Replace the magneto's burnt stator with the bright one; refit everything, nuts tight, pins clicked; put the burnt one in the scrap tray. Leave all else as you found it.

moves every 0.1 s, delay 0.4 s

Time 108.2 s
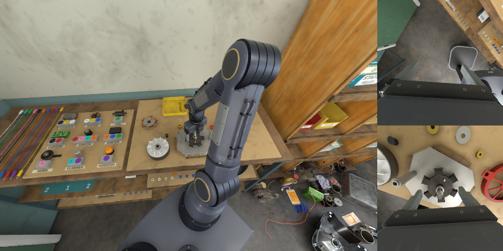C552 R509660358500600500581500558093e532537319 L359605222500600500574500568110e430533192 E457552

R501510500500500500460
R501504500500500500460
hold
R501500499500500500460
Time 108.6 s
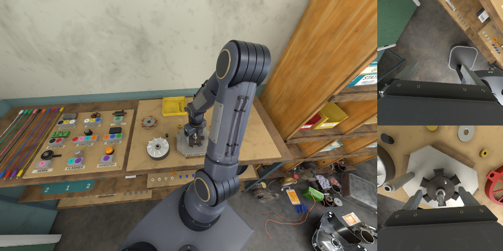C552 R509666358500600500582500557093e529540324 L359605222500600500574500568110e430533192 E457552

R500500499501500500460
R500500499501500500460
R500500499500500500460
hold
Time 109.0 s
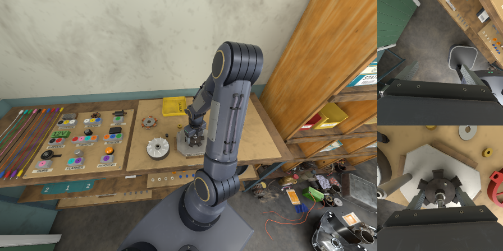C552 R509669358500600500582500557078e528541326 L359605222500600500574500568110e430533192 E457552

hold
R500487499
R500473499
R500458499
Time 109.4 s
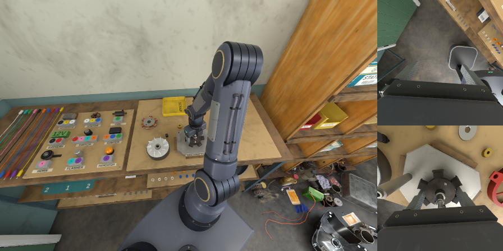C552 R509669358500600500582500557078e528541326 L359605222500600500574500568110e430533192 E457552

R500450500
R499445503
R497447508
R490465522
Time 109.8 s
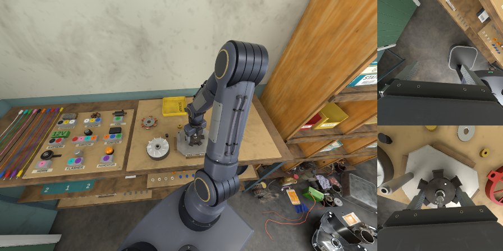C552 R509663357500600500582500557078e532537319 L359605222500600500574500568110e430533192 E457552

R483486536
R478505545
R477514546
R479518545
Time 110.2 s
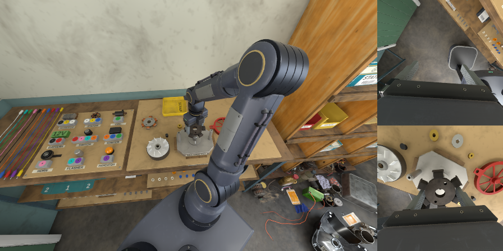C552 R508644359500600500582500557078e538534308 L359605222500600500574500568110e430533192 E457552

R479518545
R479519545
R478519545
R479519546
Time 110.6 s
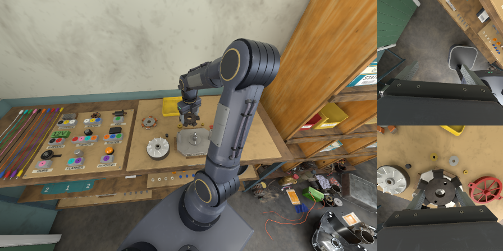C552 R500644375500600499582500557078e529538320 L359605222500600500574500568110e430533192 E457552

R479519546
R479519545
R479518544
R481516542
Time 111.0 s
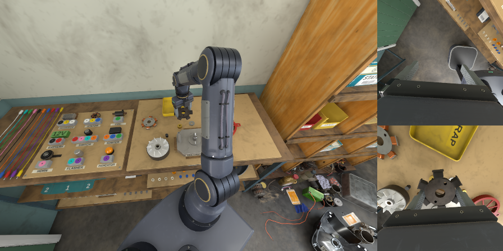C552 R491652394500600499582500557078e518548336 L359605222500600500574500568110e430533192 E457552

R482514538
R485512532
R489509524
R494503513
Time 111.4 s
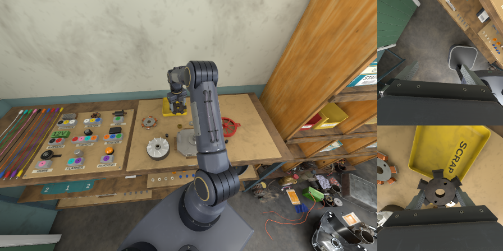C552 R481662415500600499582500557078e507569352 L359605221500600500574500568110e431533191 E457552

hold
hold
R501497499
hold
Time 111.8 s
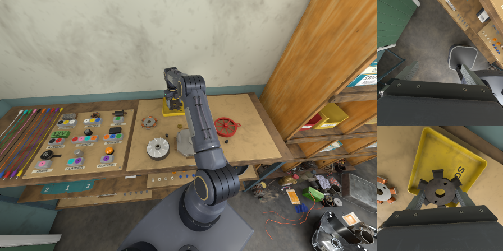C552 R476667426500600499582500557078e503581357 L359605221500600500574500568110e431533191 E457552

R501498499
R501504499
R501512500
R501518500
R501518500
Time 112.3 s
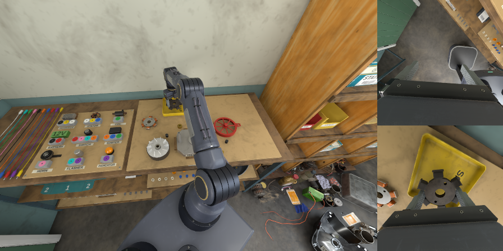C552 R475667428500600500582500557078e502583358 L359605221500600500574500568110e431533191 E457552

R501514499
R501511499
R500505499
hold
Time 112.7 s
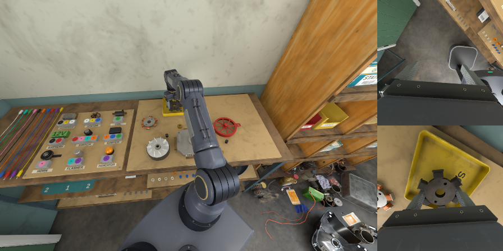C552 R476672428500600500582500557078e502586359 L359605221500600500574500568110e431533191 E457552

hold
R501499498500500500515
hold
R501499499
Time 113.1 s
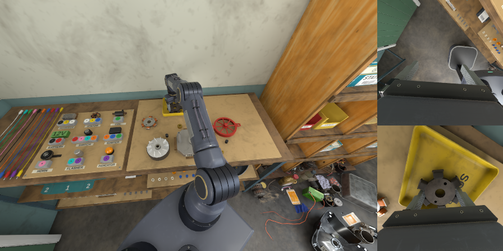C552 R476678428500600500582500557078e502589360 L359605221500600500574500568110e431533191 E457552

hold
R500496499
R500485499
R497473496500501500500
